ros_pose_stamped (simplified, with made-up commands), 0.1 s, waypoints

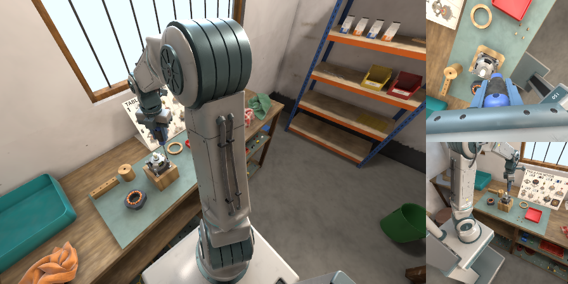R 484 -45 302, 0 0 -100, -77 -64 0, 31. Base. Camera -15 100 781, 53 -43 -73, -63 -77 0
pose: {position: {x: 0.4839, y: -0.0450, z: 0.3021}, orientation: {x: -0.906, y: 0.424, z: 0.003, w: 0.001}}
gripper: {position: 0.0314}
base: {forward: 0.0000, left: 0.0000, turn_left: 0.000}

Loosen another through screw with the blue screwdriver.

pose: {position: {x: 0.4840, y: -0.0466, z: 0.3035}, orientation: {x: -0.798, y: 0.603, z: 0.002, w: 0.002}}
gripper: {position: 0.0002}
base: {forward: 0.0001, left: 0.0000, turn_left: 0.000}
